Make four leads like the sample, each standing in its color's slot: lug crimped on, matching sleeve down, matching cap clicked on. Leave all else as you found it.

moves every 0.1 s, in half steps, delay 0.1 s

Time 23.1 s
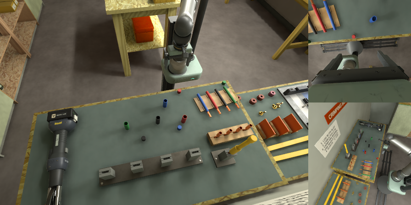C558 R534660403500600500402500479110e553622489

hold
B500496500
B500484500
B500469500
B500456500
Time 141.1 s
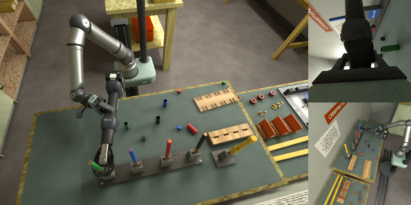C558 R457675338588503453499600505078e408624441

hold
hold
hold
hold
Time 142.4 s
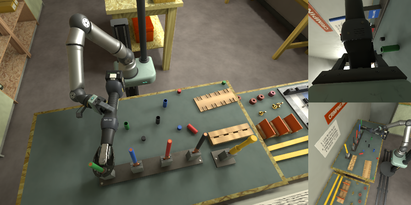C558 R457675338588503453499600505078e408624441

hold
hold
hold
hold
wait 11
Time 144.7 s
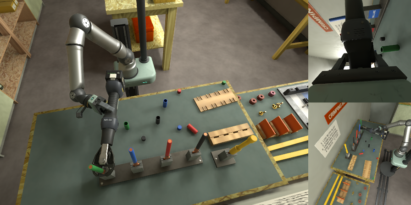C558 R457675338588503453499600505078e408624441

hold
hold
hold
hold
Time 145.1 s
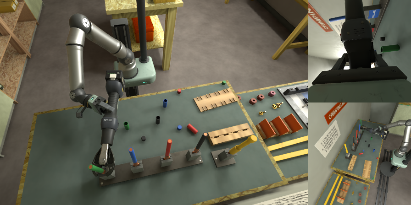C558 R457675338588503453499600505078e408624441

R499490502501500498490
R499490502501500498490
R501490503501500498490
R501490503501500498490
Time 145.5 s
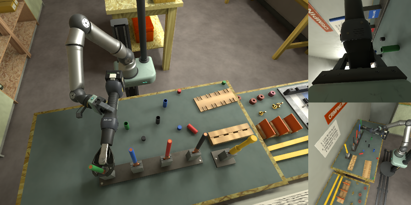C558 R457675338588502453500600505072e408624441

R500490507500500500490
R500490528500500500490
R501488549
R503488567
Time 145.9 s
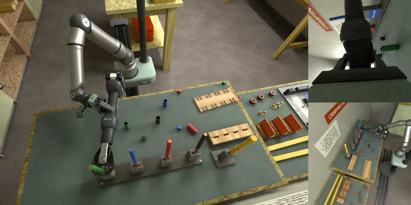C558 R457675341588502453500600504071e410622445

R510488571503496499500
R538482571503492499500
R568482565503488499500
R592488545504486500500
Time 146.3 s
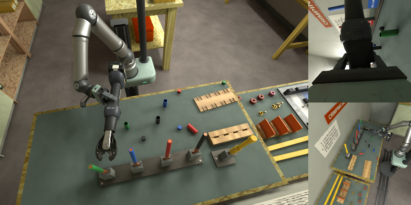C558 R462673356589503455499600504071e422614454

R595492520504486500500
R571492497503488499500
R545490490
R518488490e487508490
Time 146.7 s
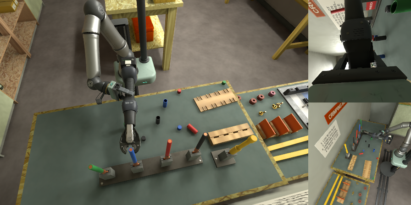C558 R481674359593504463498600506071e426614451

R505488496e491504499
Re498502499
hold
R499490502503500499500
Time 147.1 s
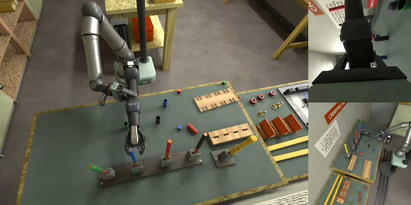C558 R482673358593504463498600506071e424614451

hold
hold
hold
hold
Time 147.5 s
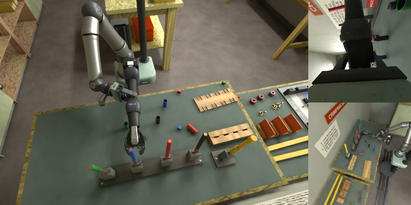C558 R482673358593505463498600506071e425614451

hold
hold
R498490503
hold
hold
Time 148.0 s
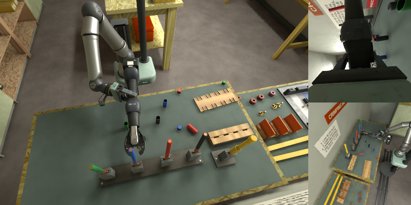C558 R482673358593505463498600506071e425614451

hold
R502490485
R503490467503500499500
R503490455
R503490455
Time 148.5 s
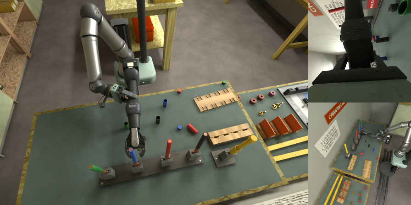C558 R482673353593505464497600508071e420617446

R502488464
R502490473
R500488488
R499494497498500499510
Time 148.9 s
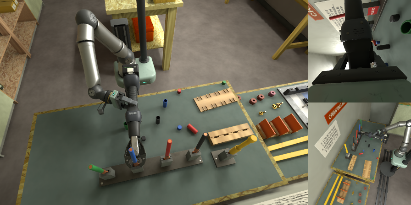C558 R483673345593505463498600507071e417620441

R499494502498500499504
hold
R501486503
hold
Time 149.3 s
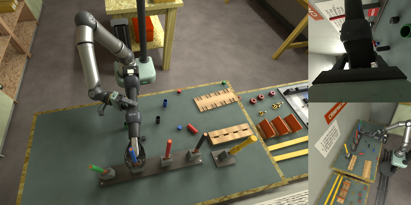C558 R483674345593504463498600506078e417620441

hold
hold
hold
hold
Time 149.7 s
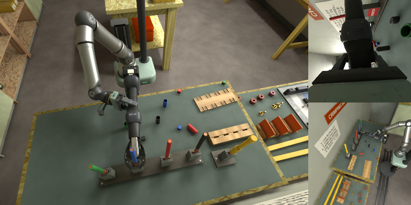C558 R483674345593504463498600506078e417620441

hold
hold
hold
hold
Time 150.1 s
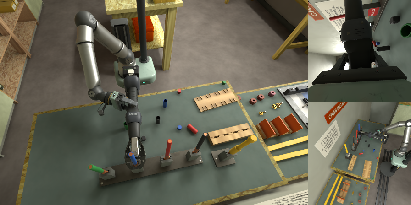C558 R483674345593504463498600506078e417620441

hold
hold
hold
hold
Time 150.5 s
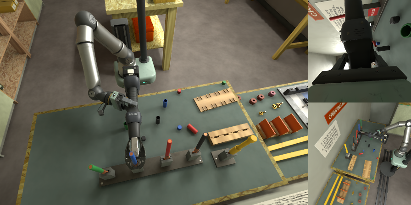C558 R483674345593504463498600506078e417620441

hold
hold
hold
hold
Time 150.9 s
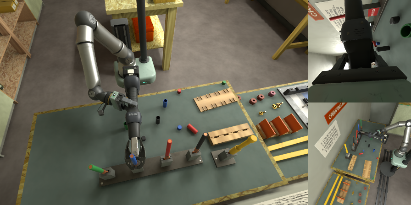C558 R483674345593505463498600506078e417620441

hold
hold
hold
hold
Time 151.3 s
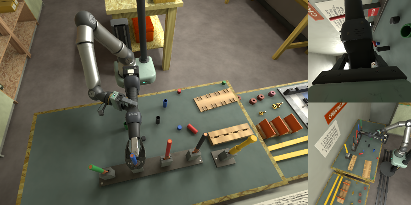C558 R483674345593504463498600506078e417620441

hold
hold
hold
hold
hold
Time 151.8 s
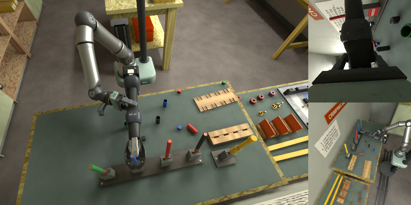C558 R483674345593504463498600506078e417620441

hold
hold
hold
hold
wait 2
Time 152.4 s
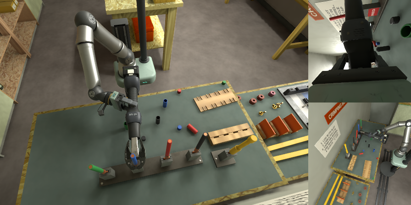C558 R483674345593504463498600506078e417620441

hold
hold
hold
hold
